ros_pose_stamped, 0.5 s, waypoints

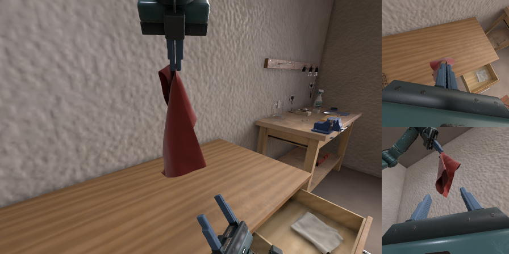R 453 -9 1031, 31 54 78, 86 -51 1, 71. L 504 81 1367, 63 12 -77, 19 -98 0, 2. Base. Head 6 17. Camera 122 9 1342, 95 10 -30, 10 -99 0
right_pose: {position: {x: 0.4534, y: -0.0087, z: 1.0314}, orientation: {x: -0.284, y: -0.167, z: -0.822, w: 0.465}}
right_gripper: {position: 0.0709}
left_pose: {position: {x: 0.5044, y: 0.0814, z: 1.3672}, orientation: {x: -0.936, y: -0.089, z: -0.338, w: 0.031}}
left_gripper: {position: 0.0017}
base: {forward: 0.0000, left: 0.0000, turn_left: 0.000}
head: {pan: 0.101, tilt: 0.300}

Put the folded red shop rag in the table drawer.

right_pose: {position: {x: 0.4781, y: 0.0481, z: 1.0746}, orientation: {x: -0.176, y: -0.180, z: -0.703, w: 0.665}}
right_gripper: {position: 0.0739}
left_pose: {position: {x: 0.5043, y: 0.0813, z: 1.3670}, orientation: {x: -0.936, y: -0.089, z: -0.338, w: 0.031}}
left_gripper: {position: 0.0000}
base: {forward: 0.0001, left: 0.0001, turn_left: 0.000}
head: {pan: 0.101, tilt: 0.301}
